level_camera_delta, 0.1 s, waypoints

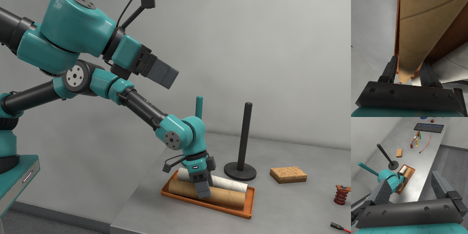R -25 74 507, 83 50 24, 28 0 -96, 94. L 109 447 648, 31 91 -26, 28 18 94, 52. Camera 1334, 1 32 95, 100 -3 0

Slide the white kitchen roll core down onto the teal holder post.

L500485498499499499500
